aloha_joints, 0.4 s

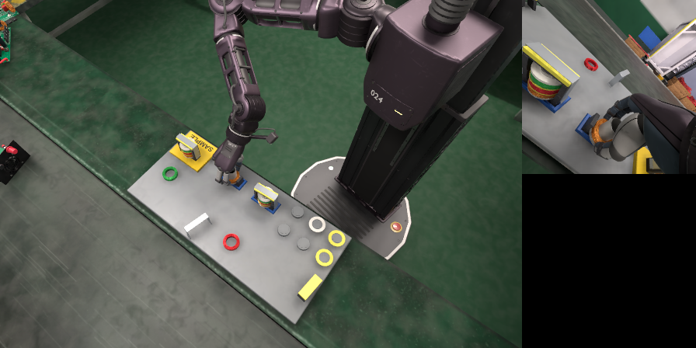R joints 83 63 -114 125 31 -53 74, 440 -191 793, -1 -2 -100, 98 21 -1, 35, tips 12 16 104, 20 63 105, 5 64 105, -8 35 47, -18 35 43. Torso joints 600. Base. Camera 675 208 1617, -31 -37 -87, -76 65 0
[1.452, 1.102, -1.985, 2.184, 0.541, -0.920, 1.291, 0.43, 0.012, 0.016, 0.104, 0.020, 0.063, 0.105, 0.005, 0.064, 0.105, -0.008, 0.035, 0.047, -0.018, 0.035, 0.043, 0.600, 0.000, 0.000, 0.000]

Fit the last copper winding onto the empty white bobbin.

[1.445, 1.101, -1.985, 2.180, 0.534, -0.916, 1.294, 0.26, 0.012, 0.015, 0.104, 0.020, 0.062, 0.105, 0.005, 0.063, 0.105, -0.008, 0.036, 0.047, -0.018, 0.035, 0.043, 0.600, 0.000, 0.000, 0.000]
